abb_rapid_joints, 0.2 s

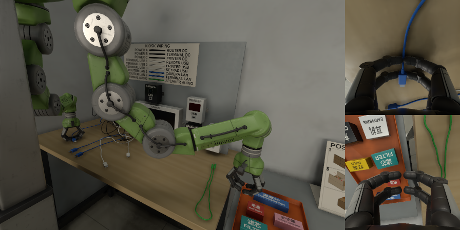R joints 57 6 30 71 133 133 -5, 338 -575 922, 5 0 -100, 17 99 0, 3, tips 19 -9 131, 18 10 130, -18 9 131, -18 -9 130. L joints 44 -34 68 53 146 110 -100, 319 420 848, -1 -4 -100, 94 -35 0, 0, tips 18 9 131, 18 -7 131, -18 -15 131, -18 17 131. Torso joints 816. Base. Camera -247 -581 1336, 85 46 -28, 49 -87 6
T_ROB_R: MoveAbsJ [56.7,6.2,29.6,71.1,133.1,133.1,-5.3], vmax, fine, tool0;
T_ROB_R: g_MoveTo 3.0;
T_ROB_R: Set_thumb [18.7,-9.3,130.7];
T_ROB_R: Set_index [18.4,9.7,130.1];
T_ROB_R: Set_middle [-18.4,9.5,130.6];
T_ROB_R: Set_ring [-18.4,-9.4,130.5];
T_ROB_L: MoveAbsJ [44.1,-33.6,68.4,53.3,145.7,109.9,-100.0], vmax, fine, tool0;
T_ROB_L: g_MoveTo 0.0;
T_ROB_L: Set_thumb [18.2,8.8,130.5];
T_ROB_L: Set_index [18.4,-6.7,130.6];
T_ROB_L: Set_middle [-18.4,-15.1,131.1];
T_ROB_L: Set_ring [-18.4,16.6,131.1];
Set_torso [816.1];
Set_base [0.0,0.0,0.0];

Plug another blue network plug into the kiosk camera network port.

T_ROB_R: MoveAbsJ [56.6,6.2,29.7,71.1,133.0,133.2,-5.3], vmax, fine, tool0;
T_ROB_R: g_MoveTo 2.6;
T_ROB_R: Set_thumb [18.7,-9.6,130.4];
T_ROB_R: Set_index [18.4,9.9,130.3];
T_ROB_R: Set_middle [-18.4,9.0,130.3];
T_ROB_R: Set_ring [-18.4,-9.7,130.3];
T_ROB_L: MoveAbsJ [44.1,-33.1,68.0,52.6,145.9,109.9,-100.2], vmax, fine, tool0;
T_ROB_L: g_MoveTo 0.5;
T_ROB_L: Set_thumb [18.2,1.8,125.5];
T_ROB_L: Set_index [18.4,5.3,122.6];
T_ROB_L: Set_middle [-18.4,-1.0,123.1];
T_ROB_L: Set_ring [-18.4,2.6,123.1];
Set_base [0.1,0.0,0.0];
